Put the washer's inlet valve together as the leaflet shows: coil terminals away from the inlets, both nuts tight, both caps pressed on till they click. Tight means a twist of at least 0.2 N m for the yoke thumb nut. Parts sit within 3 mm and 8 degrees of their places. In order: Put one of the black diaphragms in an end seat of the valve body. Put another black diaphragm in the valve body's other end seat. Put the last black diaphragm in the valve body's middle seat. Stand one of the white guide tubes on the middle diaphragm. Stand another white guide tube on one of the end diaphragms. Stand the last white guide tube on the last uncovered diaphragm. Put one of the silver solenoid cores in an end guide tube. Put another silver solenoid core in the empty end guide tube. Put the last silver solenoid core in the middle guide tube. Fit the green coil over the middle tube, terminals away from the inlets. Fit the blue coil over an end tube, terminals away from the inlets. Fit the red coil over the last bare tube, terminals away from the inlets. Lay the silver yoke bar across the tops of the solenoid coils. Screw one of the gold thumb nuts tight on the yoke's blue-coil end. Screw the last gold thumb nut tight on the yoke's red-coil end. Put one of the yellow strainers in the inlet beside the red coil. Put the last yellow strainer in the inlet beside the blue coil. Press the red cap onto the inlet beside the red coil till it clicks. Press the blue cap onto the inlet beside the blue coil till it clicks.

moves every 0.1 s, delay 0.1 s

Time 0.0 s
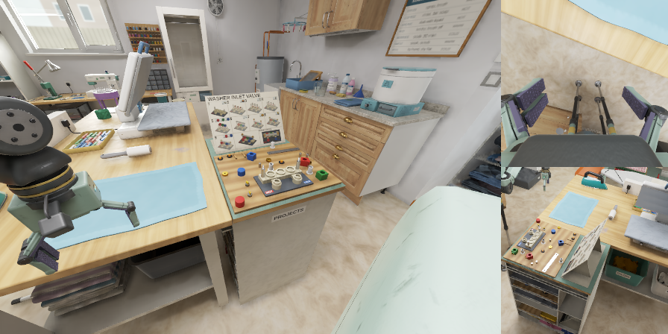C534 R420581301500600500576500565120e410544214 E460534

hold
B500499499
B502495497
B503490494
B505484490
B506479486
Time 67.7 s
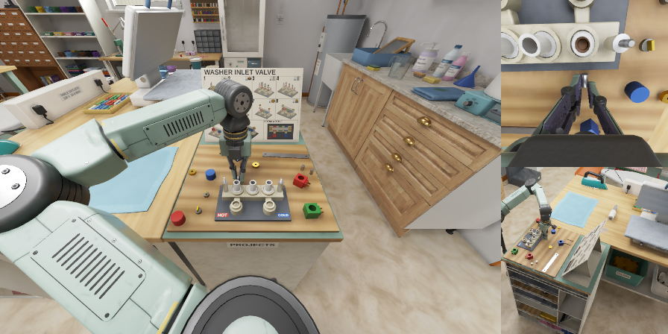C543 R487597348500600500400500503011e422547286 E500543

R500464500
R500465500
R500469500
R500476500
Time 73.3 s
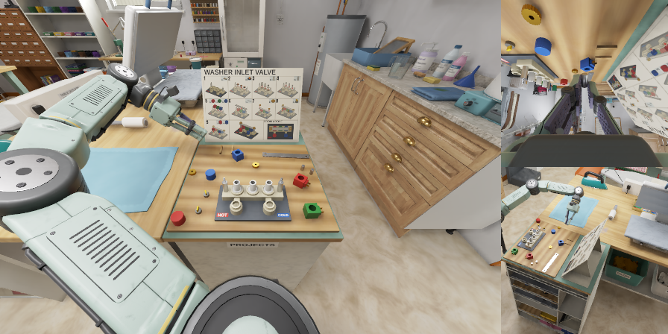C543 R454578376577564499502499600011e424546288 E500543

Re514477502
hold
hold
hold
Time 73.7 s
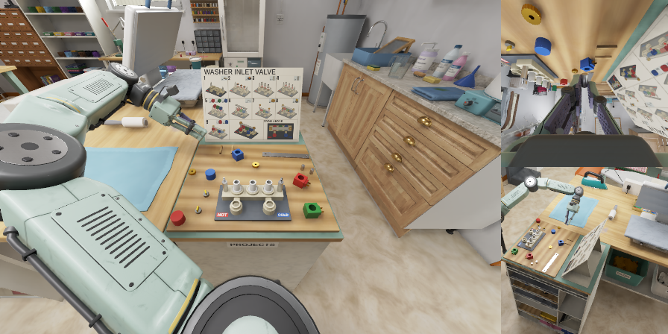C543 R454577376577564499502499600011e428540289 E500543

R500501500499500494500
R500502500499501487500e487527504
R499504500499501479500e480546504
R498504500499500475500e480551503
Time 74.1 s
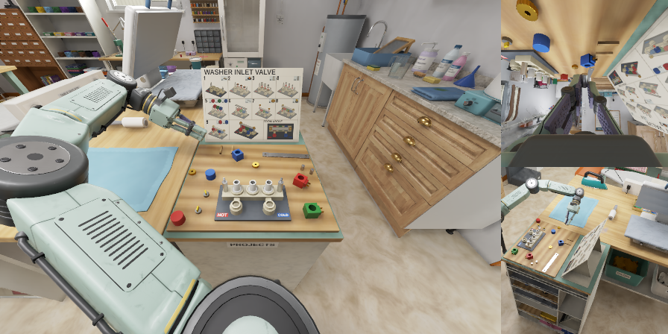C543 R454578376586550497503500600011e423550290 E500543

R498503500499500477500e487542502
R499502500499500482500
R500502500500500490500
R500501500500500496500
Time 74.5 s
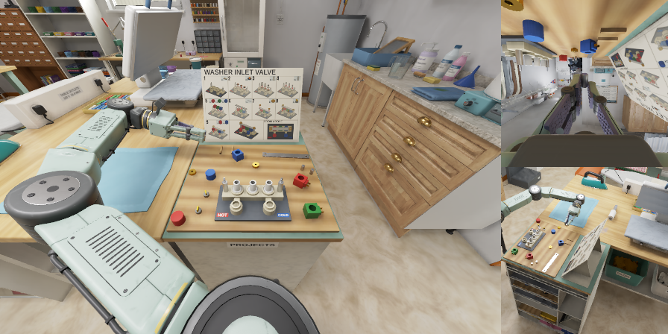C543 R453579376596527497503500600011e419563291 E500543

hold
hold
hold
Re504488501
Re507479503
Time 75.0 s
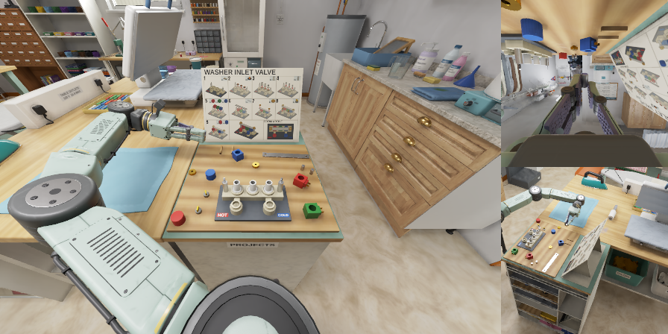C543 R453579376597526497503500600011e420562291 E500543

Re510475504
Re511477505
Re512479506
Re512481507
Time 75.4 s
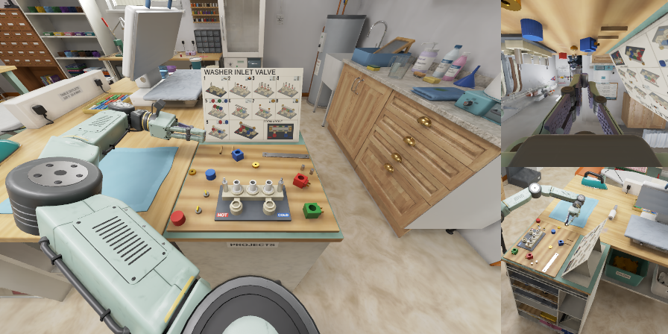C543 R453579376597526497503500600011e424552293 E500543

Re513482508
Re515482509
Re516483510
Re516485510
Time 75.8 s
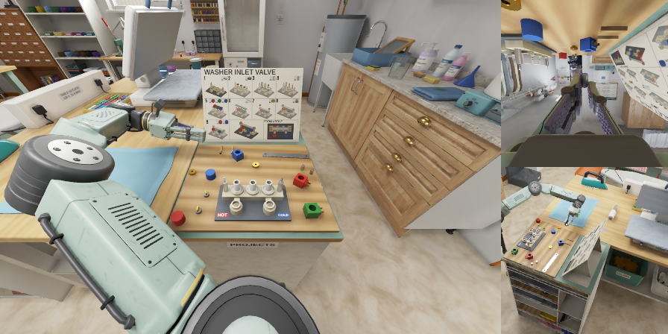C543 R453579376597526497503500600011e430545297 E500543

Re516487511
hold
hold
hold
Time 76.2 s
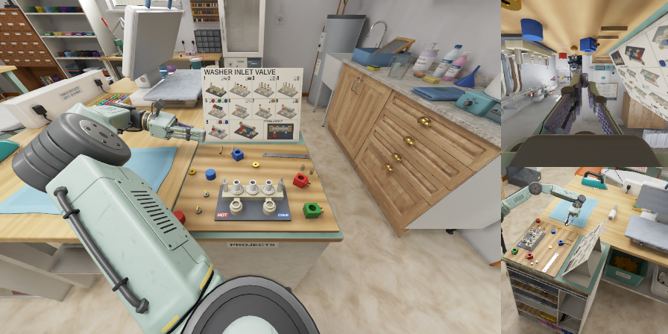C543 R453579376596526497503500600011e434542300 E500543

R500505500
R500511500500499499500
R500518500e492510498
R500522500e490514497
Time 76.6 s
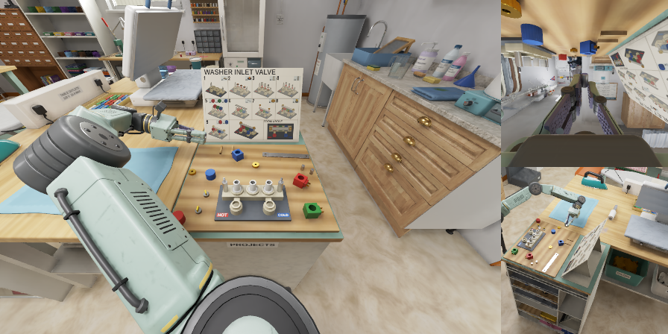C543 R453584376597525498502500600011e432544299 E500543

R500520500e491513498
R499515500e493510498
R500507500
hold
